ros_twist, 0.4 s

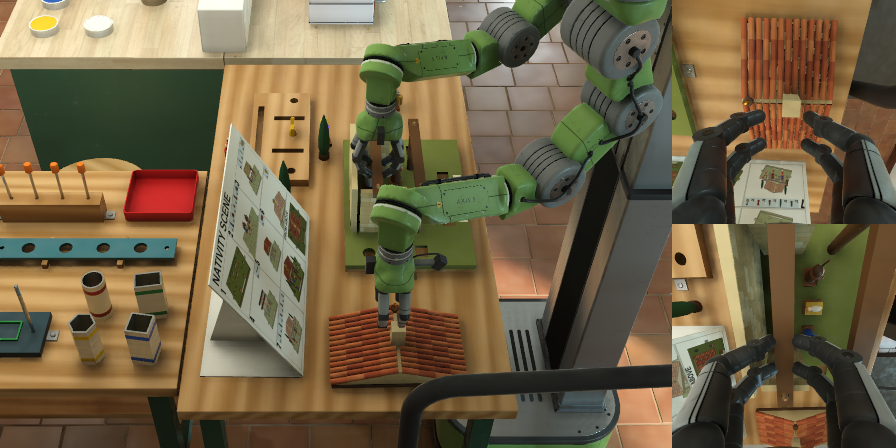R 417 -1 151, 1 0 -100, -100 0 -1, 16, tips 18 -15 146, 18 16 145, -18 16 146, -18 -16 146. L 405 357 125, 0 0 -100, -2 100 0, 41, tips 18 28 147, 18 -29 146, -18 -29 146, -18 29 147. Base. Camera 517 1375 1383, -1 -70 -71, -100 1 1

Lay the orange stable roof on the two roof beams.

right_twist: {linear: {x: 0.001, y: 0.000, z: 0.002}, angular: {x: 0.00, y: 0.00, z: 0.00}}
right_gripper: {position: 0.019}
right_thumb: {thumb_x: 0.000, thumb_y: -0.052, thumb_z: 0.022}
right_index: {index_x: 0.000, index_y: 0.069, index_z: 0.033}
right_middle: {middle_x: 0.000, middle_y: 0.072, middle_z: 0.034}
right_ring: {ring_x: 0.000, ring_y: -0.071, ring_z: 0.034}
left_twist: {linear: {x: 0.007, y: 0.025, z: 0.022}, angular: {x: 0.00, y: 0.00, z: 0.00}}
left_gripper: {position: 0.041}
left_thumb: {thumb_x: 0.000, thumb_y: 0.000, thumb_z: 0.000}
left_index: {index_x: 0.000, index_y: 0.000, index_z: 0.000}
left_middle: {middle_x: 0.000, middle_y: 0.000, middle_z: 0.000}
left_ring: {ring_x: 0.000, ring_y: 0.000, ring_z: 0.000}
cmd_vel: {linear: {x: 0.000, y: 0.000}, angular: {z: 0.000}}
